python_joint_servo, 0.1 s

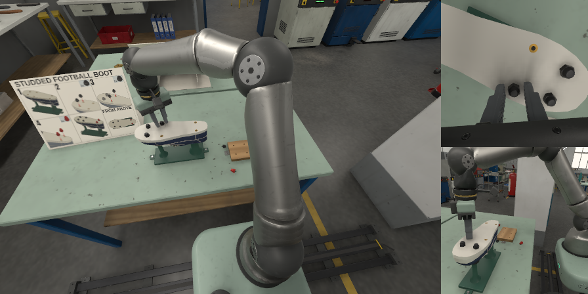R joints 2 34 50 86 -26 73 -157, 504 287 181, 0 -1 -100, -48 88 0, 25. Torso joints 447. Camera 6 138 631, 60 -10 -79, -16 -99 0
arm.servo_j([0.029, 0.585, 0.870, 1.507, -0.462, 1.268, -2.740])
arm.gripper.move(0.025)
torso.move(0.447)

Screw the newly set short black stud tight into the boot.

arm.servo_j([0.035, 0.589, 0.880, 1.508, -0.469, 1.269, -2.781])
